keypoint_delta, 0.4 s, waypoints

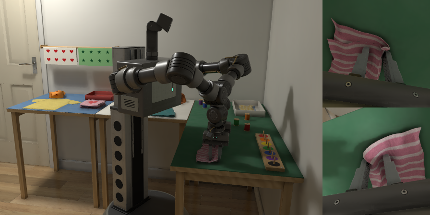R 245 558 1262, 0 100 0, -97 0 26, 27. L 290 558 1423, 0 100 0, 97 0 -26, 28. Base. Camera 1332, 0 25 97, 100 -1 0

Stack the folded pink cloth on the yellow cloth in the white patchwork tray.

R498502500493500502507500498 L498502499492500504508500500 B500500500
